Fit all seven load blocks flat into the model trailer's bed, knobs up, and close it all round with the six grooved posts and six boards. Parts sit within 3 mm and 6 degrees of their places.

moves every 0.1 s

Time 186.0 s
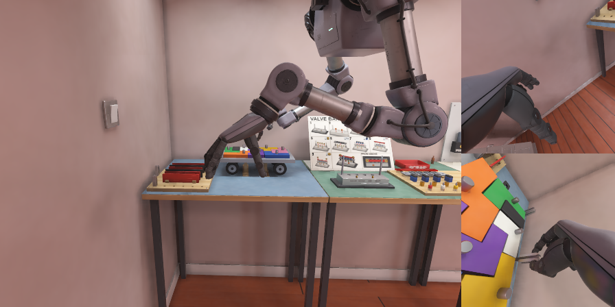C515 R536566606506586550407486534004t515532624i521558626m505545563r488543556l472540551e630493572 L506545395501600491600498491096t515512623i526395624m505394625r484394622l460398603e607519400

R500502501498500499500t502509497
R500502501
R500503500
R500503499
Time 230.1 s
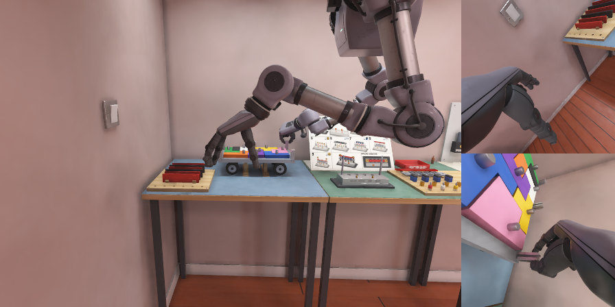C515 R578570604517576562407491536004t514533624i521558625m505545563r488543556l472540551e664500548 L505545414499600490595498470096t515512623i526395624m505394625r484394622l460398603e604519398

R500505500
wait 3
Rt502504499i500496499
Rt499500500i500499500
Rt500499500i500501500
Rt500499500
Rt501499500i500501500
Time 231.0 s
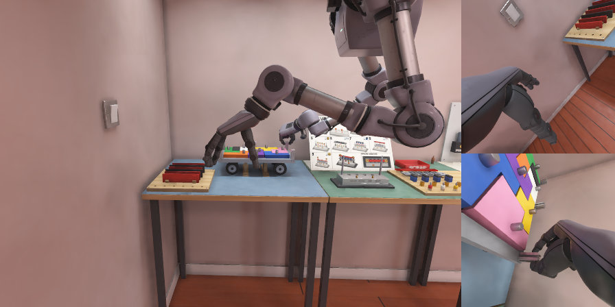C515 R578572604517576562407491536006t514531624i522559626m505545563r488543556l472540551e663500547 L505545414499600490595498470096t515512623i526395624m505394625r484394622l460398603e604519398

Ri500501500
Rt500495500i500505500m500500501
Ri501507499m500499505r500498505l500499504
Rt500497500i500505500m500499506r500497506
Rt501500500m500500506r500498508l500499504
